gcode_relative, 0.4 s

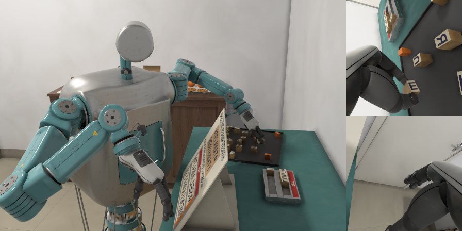R 468 -239 176, 0 0 -100, 100 0 0, 96, tips 15 -12 123, 21 106 124, 4 106 125. L 294 536 50, 30 42 -86, -81 59 0, 9, tips 15 -29 124, 15 -63 125, 7 -44 65. Base. Camera 1032 -710 650, -68 66 -32, 71 71 -3

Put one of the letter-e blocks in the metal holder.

T2 G91 G1 X5.1 Y-1.5 Z34.3 A-6.2 B4.5 C4.8 S0.0
